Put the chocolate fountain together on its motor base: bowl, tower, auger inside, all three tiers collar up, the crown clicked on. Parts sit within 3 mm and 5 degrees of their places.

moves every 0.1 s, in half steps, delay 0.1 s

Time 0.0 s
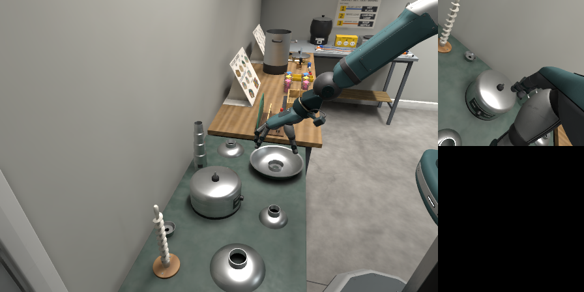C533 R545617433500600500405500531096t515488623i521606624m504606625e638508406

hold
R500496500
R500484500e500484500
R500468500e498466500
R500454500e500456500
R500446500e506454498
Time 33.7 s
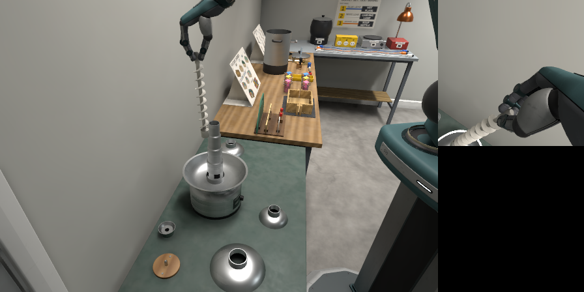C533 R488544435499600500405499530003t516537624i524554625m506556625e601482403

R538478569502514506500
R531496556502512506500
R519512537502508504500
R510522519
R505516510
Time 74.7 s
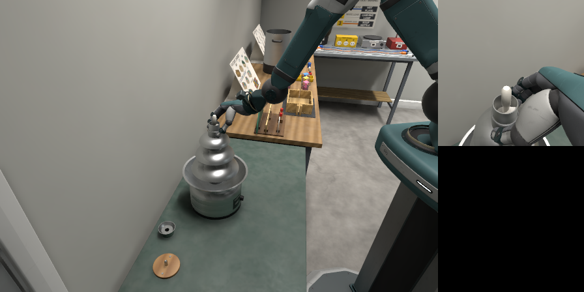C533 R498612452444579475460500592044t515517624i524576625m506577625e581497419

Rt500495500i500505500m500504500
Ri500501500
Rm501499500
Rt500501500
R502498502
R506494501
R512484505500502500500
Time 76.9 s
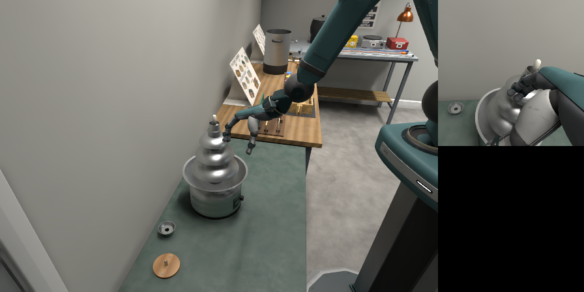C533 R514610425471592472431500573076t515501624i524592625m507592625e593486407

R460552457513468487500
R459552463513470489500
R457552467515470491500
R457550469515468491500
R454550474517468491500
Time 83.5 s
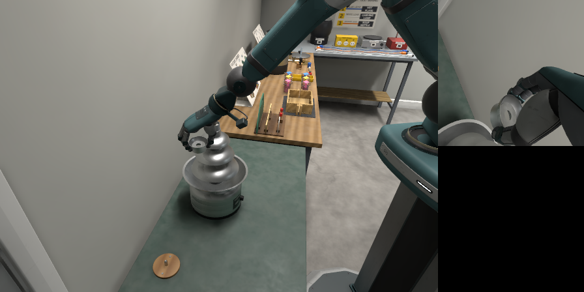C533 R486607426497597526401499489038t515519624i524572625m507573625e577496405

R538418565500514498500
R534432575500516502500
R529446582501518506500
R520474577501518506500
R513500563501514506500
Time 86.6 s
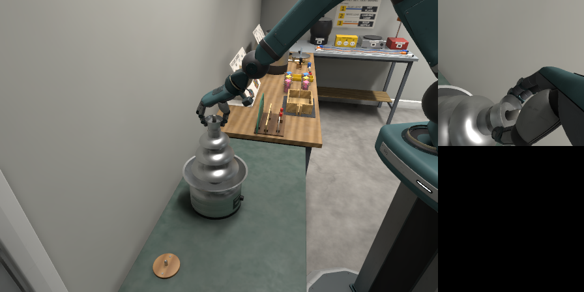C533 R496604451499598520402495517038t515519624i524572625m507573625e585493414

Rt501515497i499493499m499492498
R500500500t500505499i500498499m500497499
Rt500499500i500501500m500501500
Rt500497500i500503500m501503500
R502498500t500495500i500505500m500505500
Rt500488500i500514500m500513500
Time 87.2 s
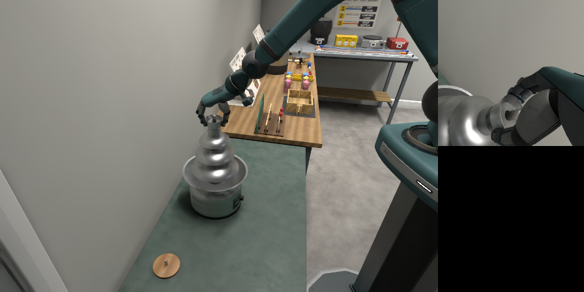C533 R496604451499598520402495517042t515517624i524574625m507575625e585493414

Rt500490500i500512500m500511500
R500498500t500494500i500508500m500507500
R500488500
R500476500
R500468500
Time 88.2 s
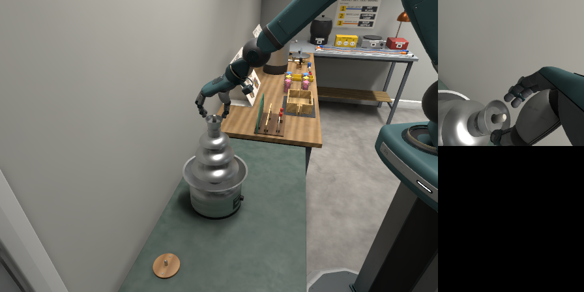C533 R497596451499598517402495521044t515517624i524576625m507577625e589490412

R500500502490512501500t500502500i500495500m500495500
R500500502490512501500t500502500i500497500m500496500
R500500502490512501500t501502500m500498500
R500502502492512499500t502518496i499492498m499492497
R500502502492512499500t501505499i499497499m500497499
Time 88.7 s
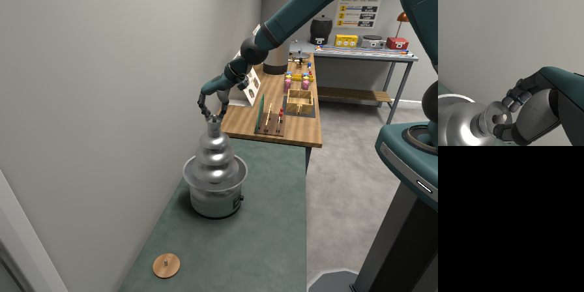C533 R497596451501600508405498531029t515524624i524568625m507568625e588490413

R500502502492512501500t501515495i499492498m500491497
R502502502490512501500t499492502i500504501m500503502
R500502502492512499500
hold
R500500500498502500500
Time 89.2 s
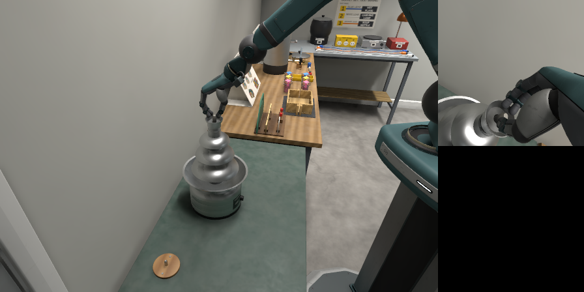C533 R497597452501600500409501542019t515531623i523565625m506565625e588491414

hold
hold
R500508500
R500518500
R502522500502498500500
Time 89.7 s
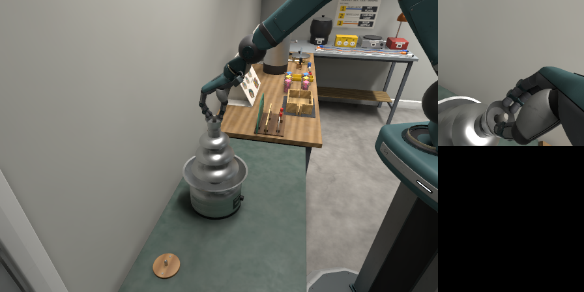C533 R497597452501600499410502543026t515526624i523567625m506567625e587491414

R504522500
R504526498i501501501m500503501
R502528500t500495501
R502528498t500493501i501504501m501506502
R502528498t501490502i501505501m501507503
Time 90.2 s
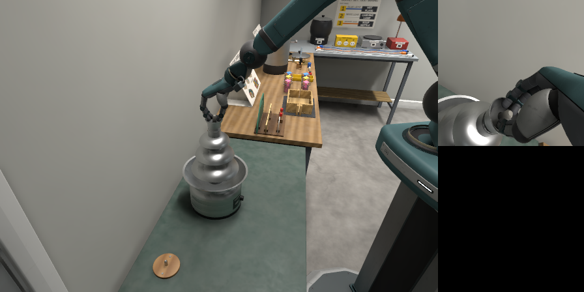C533 R497600452500600500409500542015t515533623i523564625m506563623e586492415

Rt501488502i501506501m501508503
Rt500487503m500509504
Rt500486503i501507502m500511504
Rt500485503i501508502m500512505
Rt500481502i501511502m500515505
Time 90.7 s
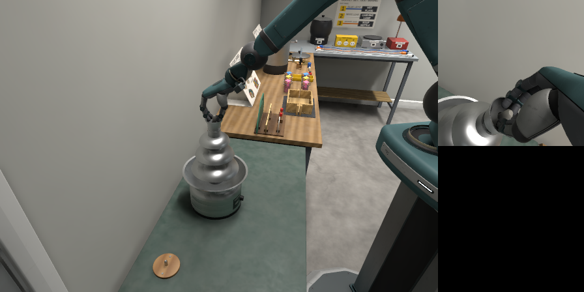C533 R497600452499600501409498542015t515533623i524564625m506562623e586492415

R502516498496502494500t500479502i501512501m500516505
R502502498496502496500t500476501i501515501m500520505
R500488498t501460499i501529499m500534502
R498472500498502496500t502454498i500533499m500540501
R500456500t503453496i500532497m499538498
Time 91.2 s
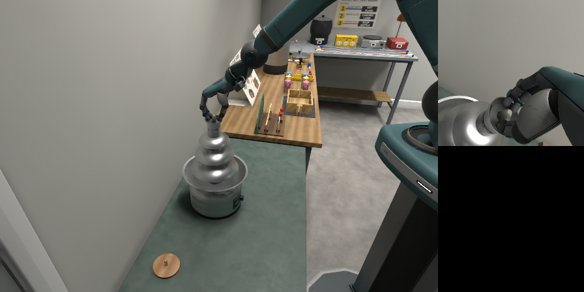C533 R497599452499600500409499542026t514529623i524570625m506569625e587491414

R506446499t501491499i500505500m500506499
R527442490t499513502i500491501m500488500
R550446480t498520503i500487502m500483501
R572458472500502500500m500489500
R586470467t499507500m500495500
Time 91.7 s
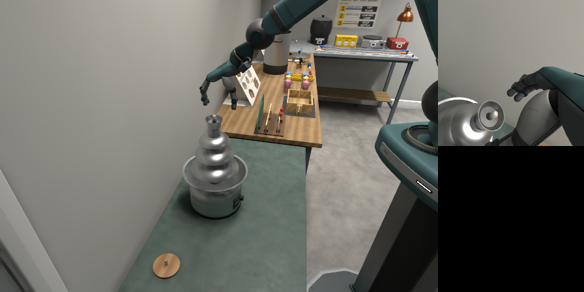C533 R503586450500600499410501543074t516502624i524589625m506591625e597485410

R584482469500502498500
R576490472t500501500i500499500
R556496479
R537498487
R518500495498502498500
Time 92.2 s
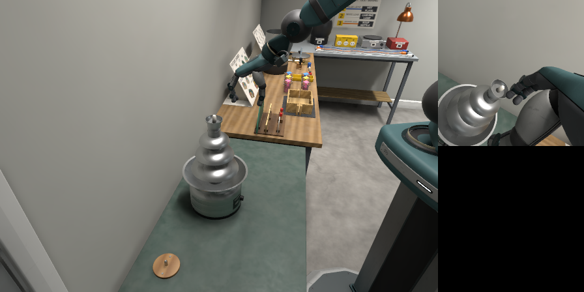C533 R523581442500600500410500544062t515508624i524586625m506586625e615478401

hold
hold
hold
hold
hold
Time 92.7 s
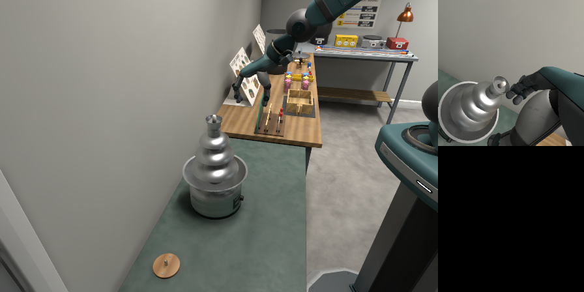C533 R525581441501600499411502545062t515508624i524585625m506586625e617478401

hold
hold
hold
hold
hold
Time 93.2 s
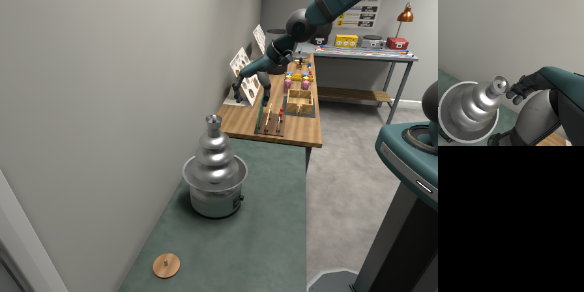C533 R525581441501600499411502545062t515508624i524585625m506586625e617478401

hold
hold
hold
hold
hold
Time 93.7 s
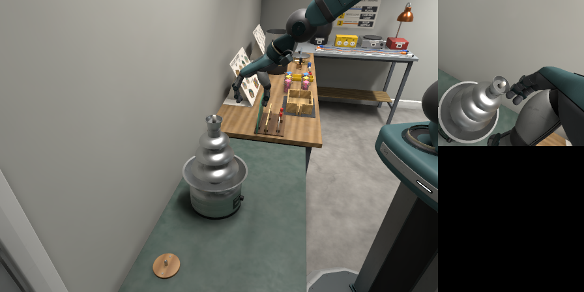C533 R525581441501600499411502545062t515508624i524585625m506586625e617478401

done
